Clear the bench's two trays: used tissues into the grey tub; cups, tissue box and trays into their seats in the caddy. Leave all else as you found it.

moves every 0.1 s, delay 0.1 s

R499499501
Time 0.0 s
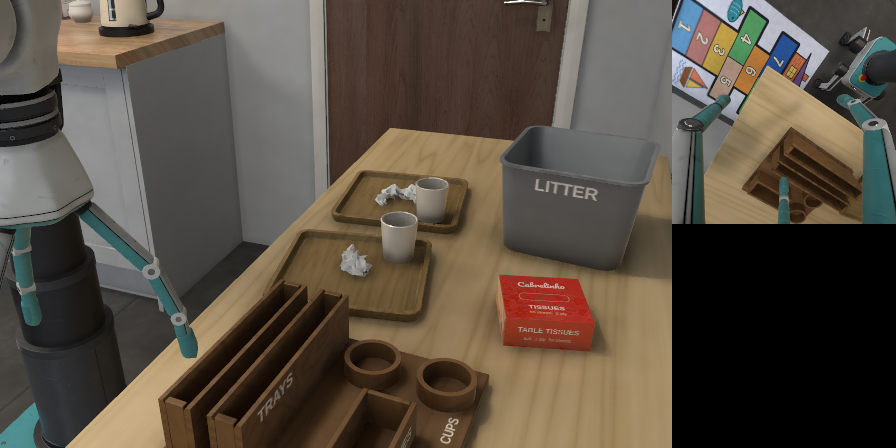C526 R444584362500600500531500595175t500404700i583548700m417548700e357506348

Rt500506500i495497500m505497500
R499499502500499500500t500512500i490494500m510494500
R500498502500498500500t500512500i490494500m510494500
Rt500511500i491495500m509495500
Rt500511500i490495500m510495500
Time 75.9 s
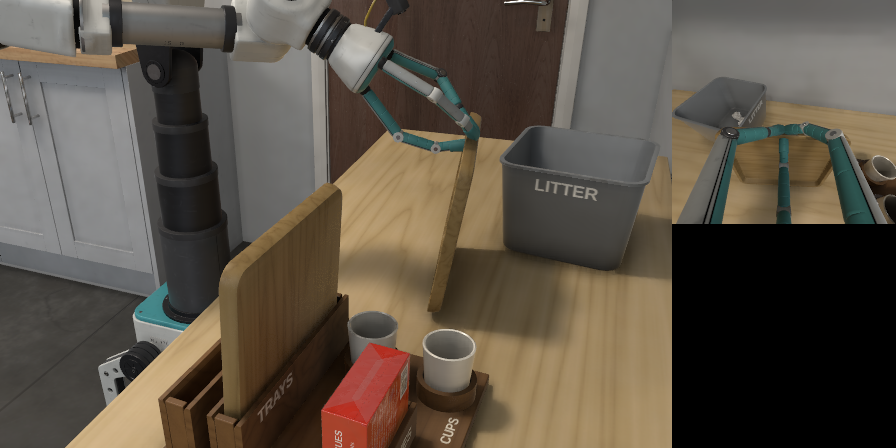C526 R544563451583553483457542420003t500496698i503503699m487507699e392523458

R479474502497501488500e468522513
R469469503498501490500e460512513
R461466504499500493500e456498511
R458465505499500496500e455494511
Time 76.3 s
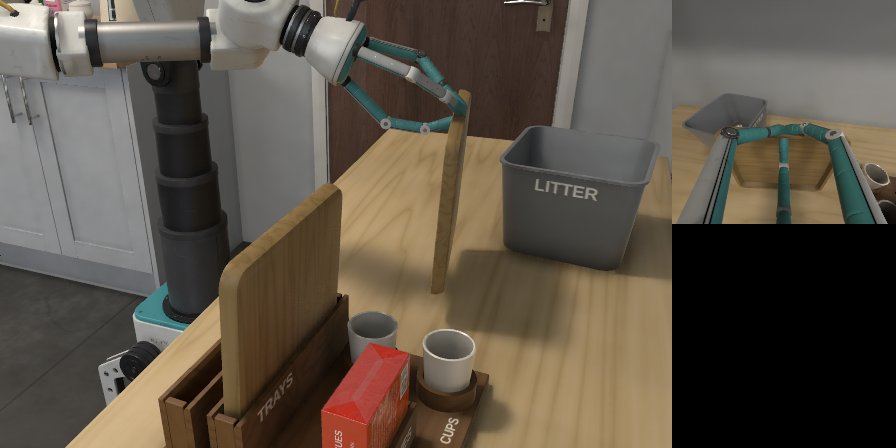C526 R537555451589540481462546419003t500496698i503503699m487507699e381531462

R457466506e458500515
R453466504e459515523
R447465501e458525530
R441466495e456521533
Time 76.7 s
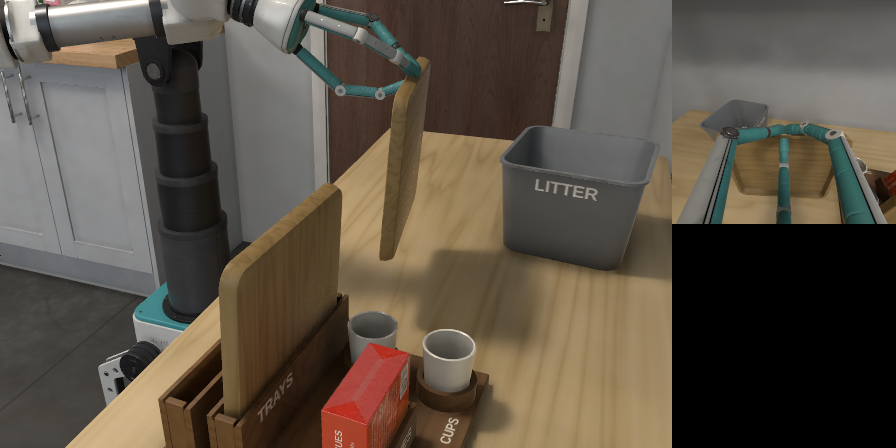C526 R522543452591537481464547419003t500496698i503503699m487507699e366532467

R438468488
R439473480
R442480472500501500500
R448489462500503500500e470505526
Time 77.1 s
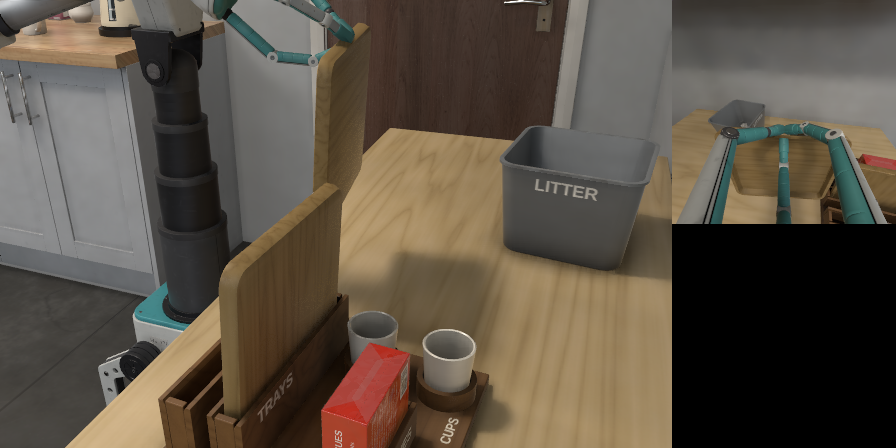C526 R501532448591537481464546419003t500496698i503503699m487507699e351538479

R454496454499504499500e478504521
R462505448499506499500e486503515
R469511444499507498500e492504510
R476517441500508498500e498503504
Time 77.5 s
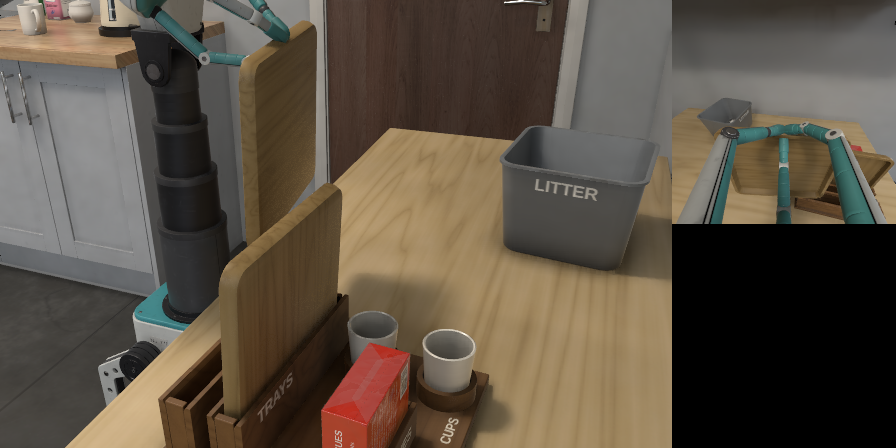C526 R483530432590536477461546420003t500496698i503503699m487507699e342539487

R481521439500509498500e503503499
R485521443499509499500e506502496
R487519450499509499500e507502495
R490515461499508499500e506501495
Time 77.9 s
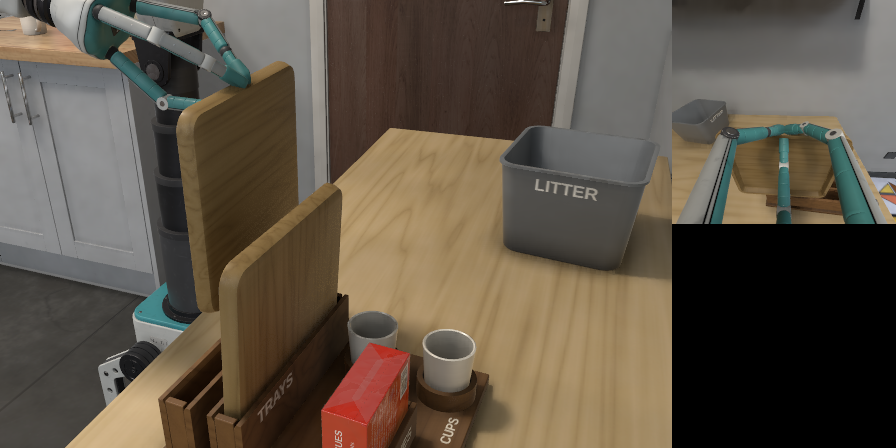C526 R476537409589534468455547424003t500496698i503503699m487507699e342540487

R492511470499506499500
R495506482
hold
R499499499500501500500
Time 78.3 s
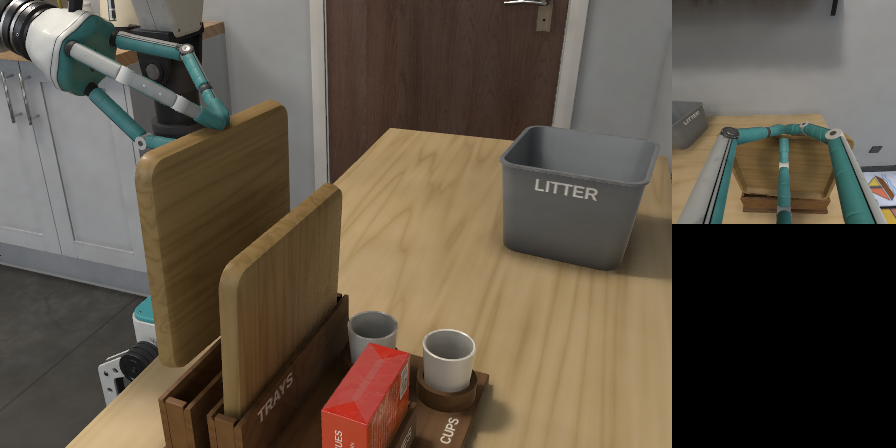C526 R473543396586533462450547427003t500496698i503503699m487507699e344540486

hold
hold
R501498502
R502499501
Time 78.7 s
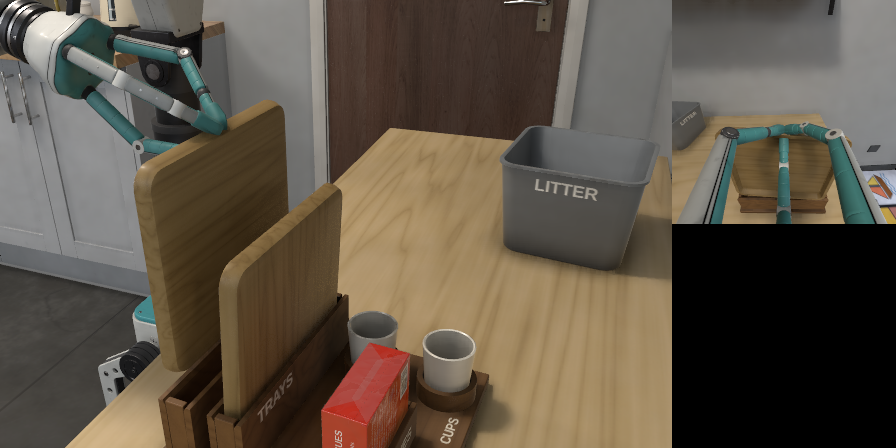C526 R472543395586533461449547428003t500496698i503503699m487507699e344541486

R504501500499499500500
R505503500499498500500
R504507500
R502511501499499500500
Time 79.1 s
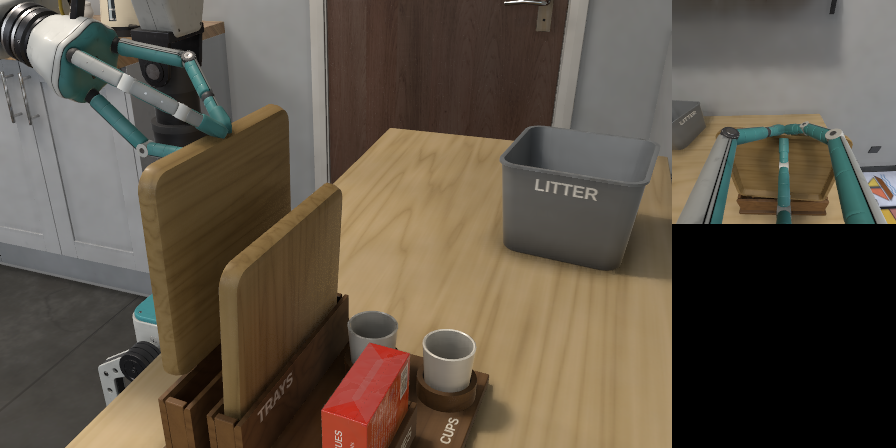C526 R474544395586533462450547427003t500496698i503503699m487507699e345540485

R501518502
R500522502
R498527502
R498529503499500499500e499507506
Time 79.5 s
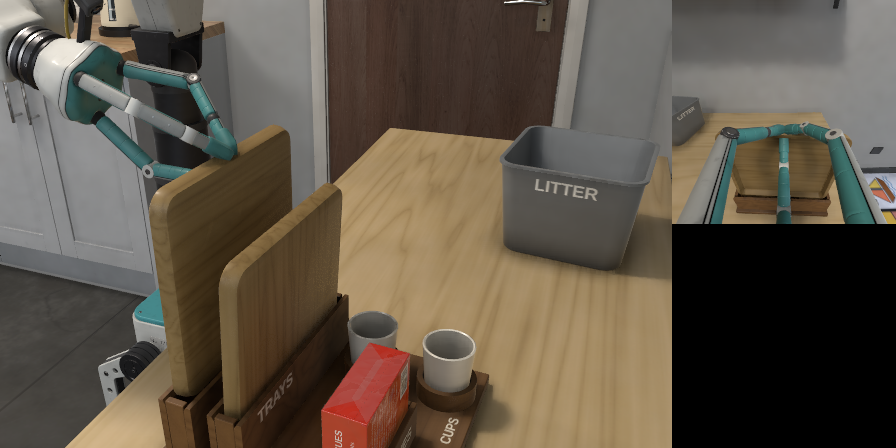C526 R474550395587532462451546426003t500496698i503503699m487507699e345542485

R498527503e499505505
R498522503e499503503
R499515502
R499509502
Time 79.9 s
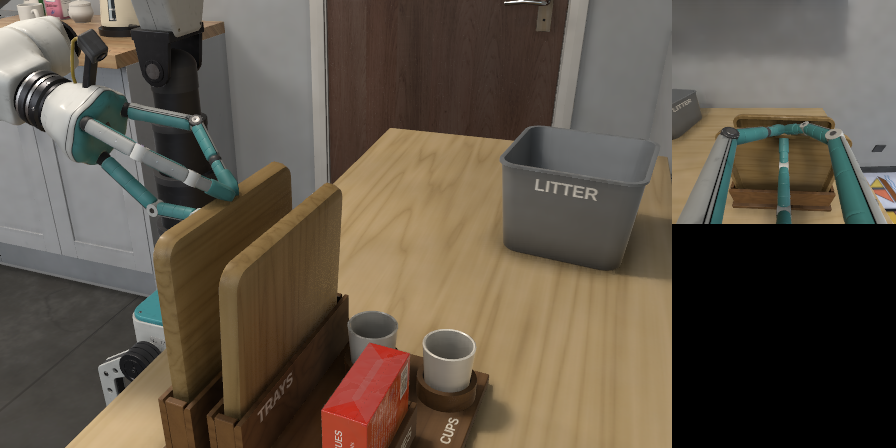C526 R474560395587531462451546426003t500496698i503503699m487507699e345544488

R500503502
hold
hold
hold
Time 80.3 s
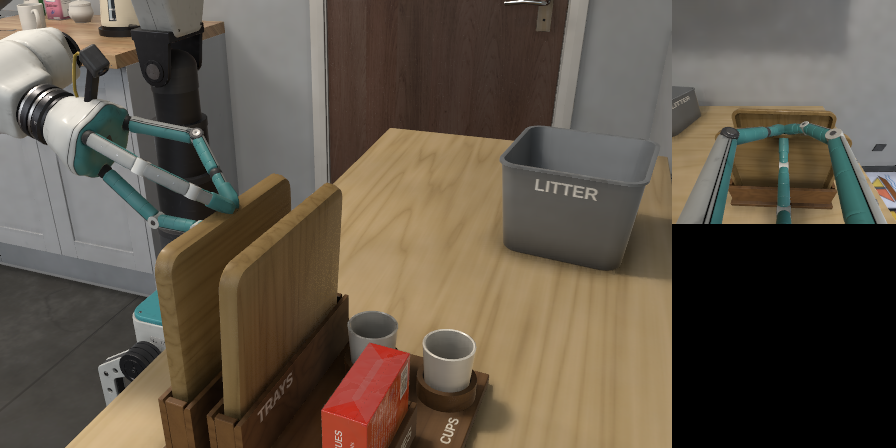C526 R474563395587531462451546426003t500496698i504503699m488507699e345545488

R500499502501500500500t500509496i487492494m513493495
R500499502501500499500t500499499i498498498m506497498
Rt500487501i510506500m497502500
Rt500484501i514508501m494504501
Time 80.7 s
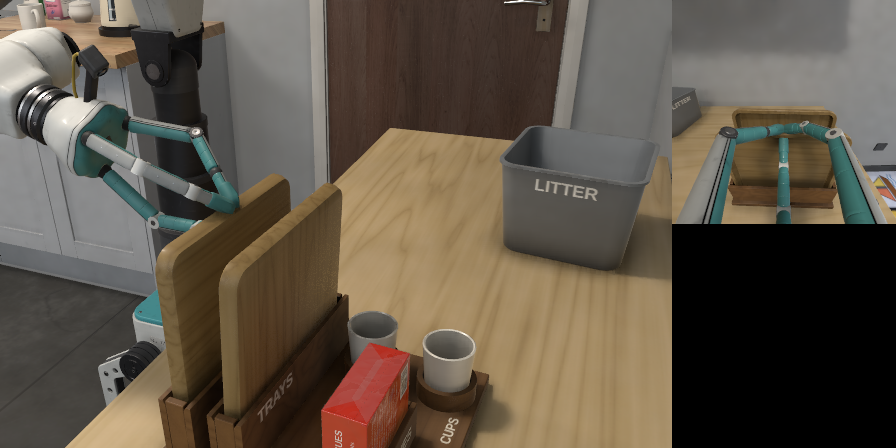C526 R474563395587531462451547426005t500493698i505502698m487506699e345545488

R499498502t500487501i514509501m493505501
R496498504499500501500i507504501m496503501
R490498507t500499500
R483496510
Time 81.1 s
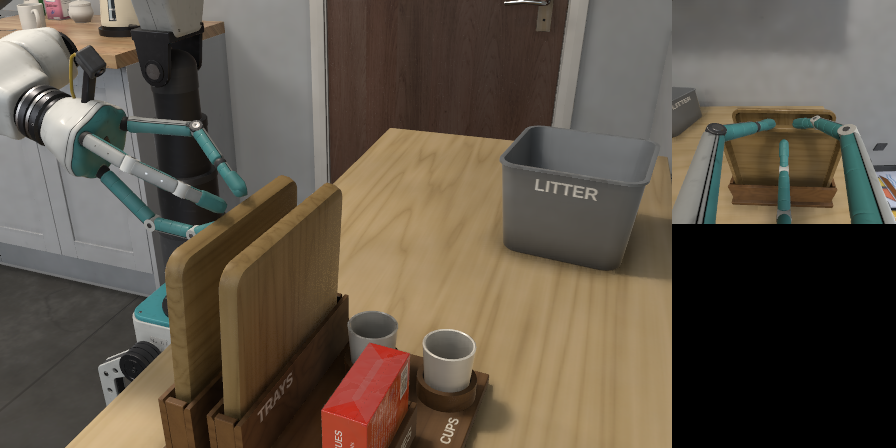C526 R473563395587531462451546426031t500478699i519511699m481511700e344545489

R475492513i499500500
R469486516t500497500i502501500m497501500
R466478518t500491500i507504500m493504500e477495522
R466471518t500486500i512507500m488507500e478493522
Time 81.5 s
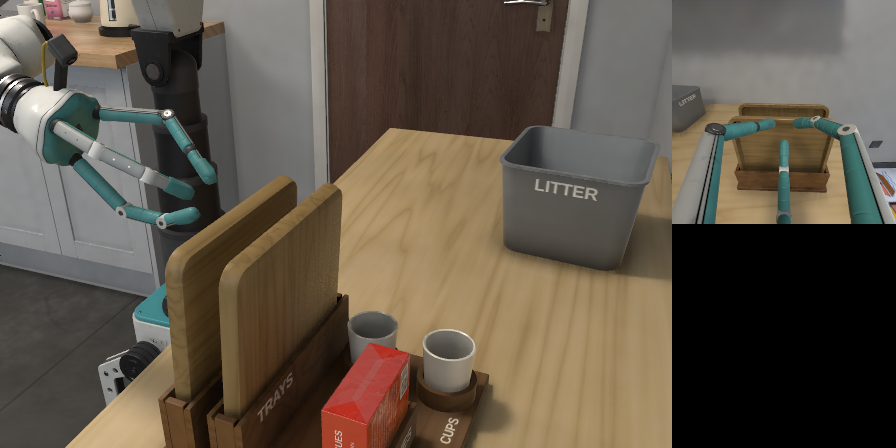C526 R463560400587531462451546426035t500476699i520512700m479512700e339546495

R468467517e481492519
R472466515e489501517
R478470512e497510514
R484477509e501511509
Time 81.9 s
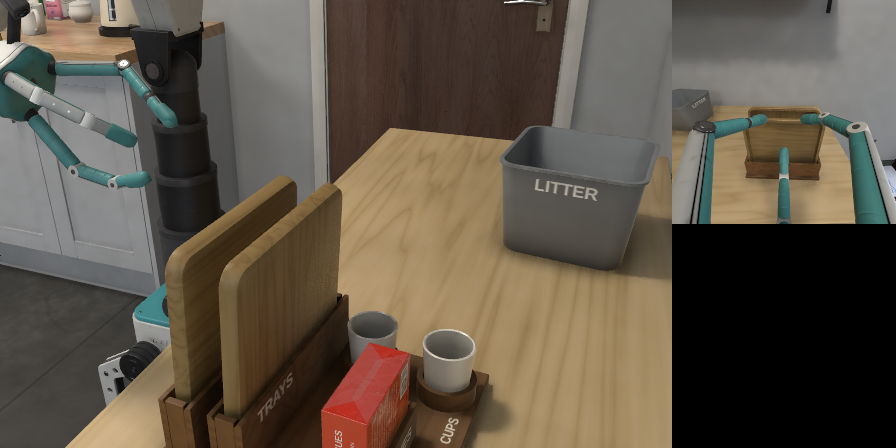C526 R452549405587531462451546426060t500464699i531518700m469518700e332544503

R491486505
hold
hold
hold
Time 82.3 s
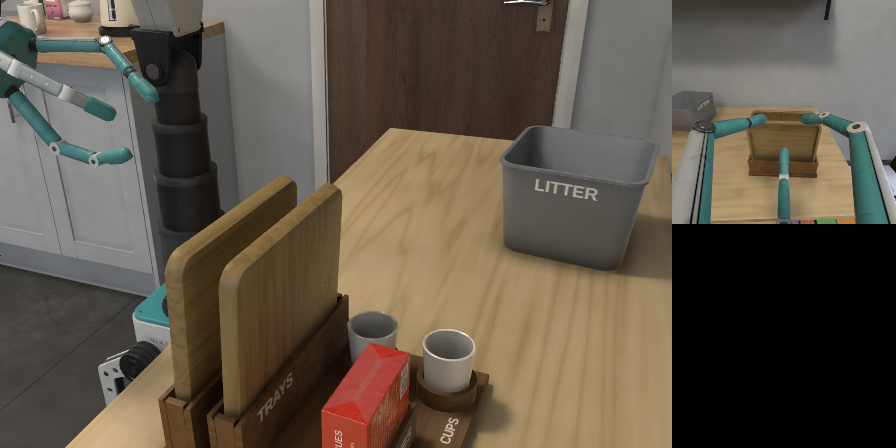C526 R448545407587531462451546426060t500464699i531518700m468518700e331546505

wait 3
R501499500
hold
R501499501
hold
hold
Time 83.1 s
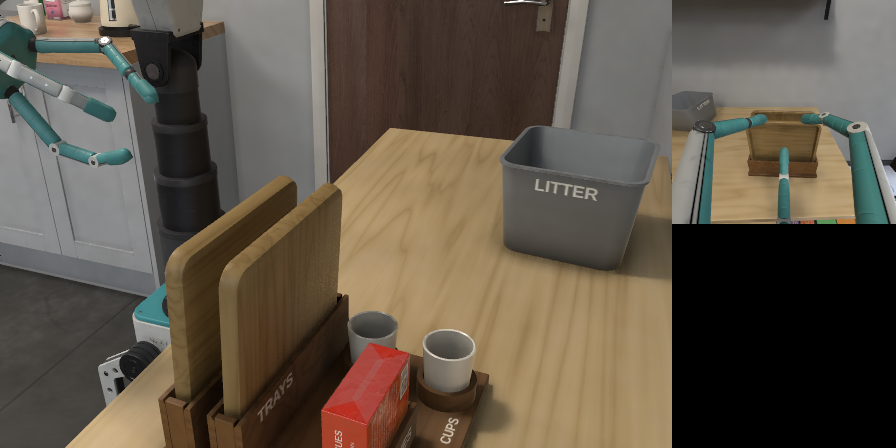C526 R449545406587531462451546426060t500464699i531518700m468518700e331546505

hold
hold
hold
hold
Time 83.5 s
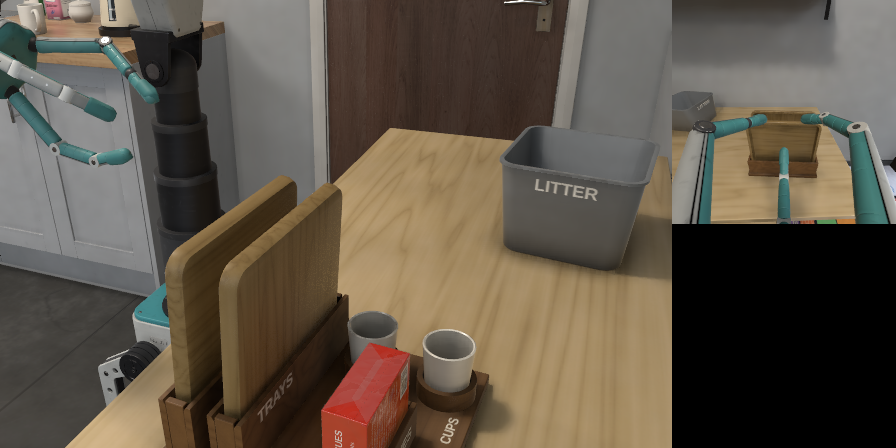C526 R449545406587531462451546426060t500464699i531518700m468518700e331546505

hold
hold
hold
hold
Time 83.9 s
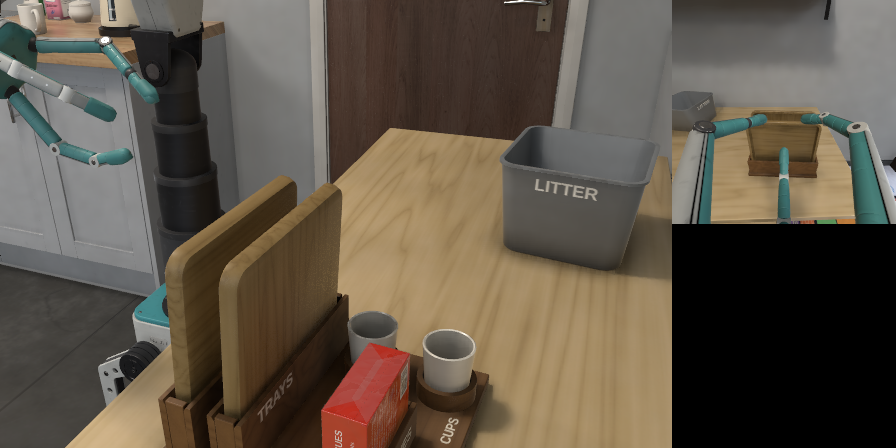C526 R449545406587531462451546426060t500464699i531518700m468518700e331546505

done
